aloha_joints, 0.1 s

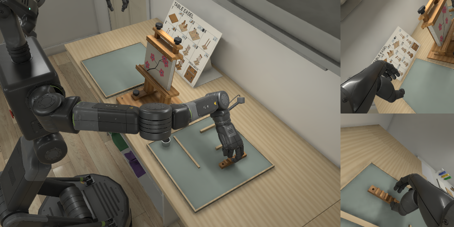R joints 100 46 -121 65 71 -84 116, 551 -496 938, 1 -1 -100, -4 -100 1, 32, tips 15 23 124, 24 71 125, 6 71 125, -10 40 66, -22 39 60. L joints 117 66 -91 90 103 -75 -4, 497 343 1191, 0 0 -100, -87 50 0, 37, tips 15 -21 124, 21 -73 125, 4 -73 125, -12 -73 122, -27 -75 109. Torso joints 325. Base. Camera -40 -1010 1887, 37 61 -70, 85 -53 0
[2.035, 1.150, -1.593, 1.575, 1.800, -1.307, -0.064, 0.38, 0.015, -0.021, 0.124, 0.021, -0.073, 0.125, 0.004, -0.073, 0.125, -0.012, -0.073, 0.122, -0.027, -0.075, 0.109, 1.738, 0.797, -2.115, 1.141, 1.234, -1.465, 2.022, 0.34, 0.015, 0.023, 0.124, 0.024, 0.071, 0.125, 0.006, 0.071, 0.125, -0.010, 0.040, 0.066, -0.022, 0.039, 0.060, 0.325, 0.000, 0.000, 0.000]

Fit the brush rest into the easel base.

[2.036, 1.150, -1.593, 1.575, 1.800, -1.307, -0.064, 0.39, 0.015, -0.021, 0.124, 0.021, -0.072, 0.125, 0.004, -0.073, 0.125, -0.012, -0.074, 0.122, -0.028, -0.075, 0.109, 1.730, 0.796, -2.115, 1.138, 1.232, -1.459, 2.026, 0.34, 0.015, 0.023, 0.124, 0.024, 0.071, 0.125, 0.006, 0.071, 0.125, -0.010, 0.040, 0.066, -0.021, 0.039, 0.060, 0.325, 0.000, 0.000, 0.000]
